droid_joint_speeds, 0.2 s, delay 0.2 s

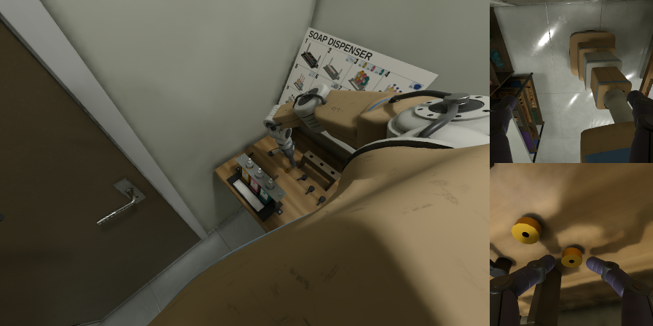R joints 58 35 -116 38 -58 -3 135, 313 -555 875, -20 -35 -91, 87 -50 0, 35, tips 0 -27 146, 0 25 147. L joints 143 21 -121 96 -84 56 -119, 332 230 1364, -18 0 -98, 0 -100 0, 126, tips 0 75 146, 0 -74 147. Torso joints 726. Base. Head -40 55. Camera 71 -48 1584, 44 -37 -82, -64 -77 0

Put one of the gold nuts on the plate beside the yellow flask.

[-0.01, -0.02, -0.01, -0.04, 0.00, 0.02, -0.01, 0.72, 0.000, 0.000, 0.000, 0.000, 0.000, 0.000, 0.00, 0.00, 0.00, -0.01, 0.00, 0.00, 0.00, 0.00, 0.000, 0.000, 0.000, 0.000, 0.000, 0.000, 0.000, 0.000, 0.000, 0.00, 0.00, 0.00]
